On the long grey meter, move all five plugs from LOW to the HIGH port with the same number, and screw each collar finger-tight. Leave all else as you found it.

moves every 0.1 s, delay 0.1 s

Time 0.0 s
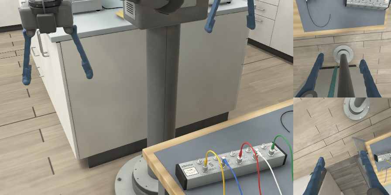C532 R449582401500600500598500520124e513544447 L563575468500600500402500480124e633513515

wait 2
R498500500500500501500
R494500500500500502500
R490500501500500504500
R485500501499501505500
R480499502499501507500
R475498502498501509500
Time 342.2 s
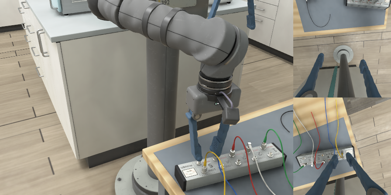C532 R532617374500600500404500473028e476545436 L563575468500600500402500480124e633512515

R501528499500537500500
R500522500500552500500
R500516500500559500500
R500510499500552500500
R500506500500538500480
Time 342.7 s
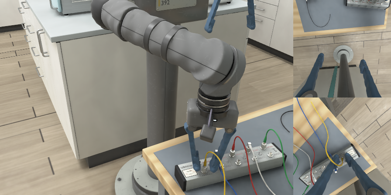C532 R532627374500600500404500528020e477551436 L563575468500600500402500480124e633512515

R500504500500522500500
hold
R500502500
R500502500500498500500
R500502500500482500500
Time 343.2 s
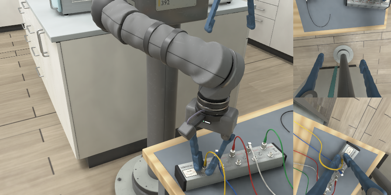C532 R532627374500600500414500552010e477552436 L563575468500600500402500480124e633512515

R500502500500463500500
R500502500500444500500
R500502500500433500500
R500502500500428500500
R500502500500426500500
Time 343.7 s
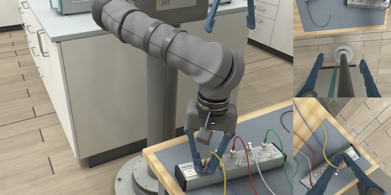C532 R532627374500600500400500497010e477550436 L563575468500600500402500480124e633512515

R500502500500426500500
R500502500500428500500
R500502500500439500500
R500502500500453500510
R500502500500470500500
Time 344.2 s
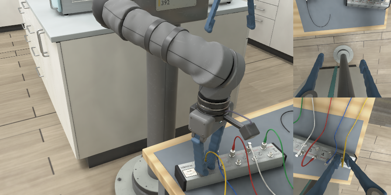C532 R532627374500600500441500419010e478549436 L563575468500600500402500480124e633512515

hold
hold
hold
hold
R500500500500503500500
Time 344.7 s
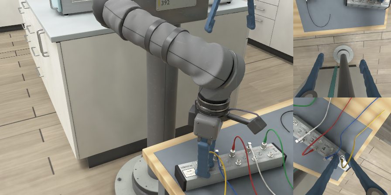C532 R532628374500600500458500409020e478549436 L563575468500600500402500480124e633512515

R500500500500518500500
R500500500500537500500
R500500500500555500500
R500500500500565500500
R500500500500570500500
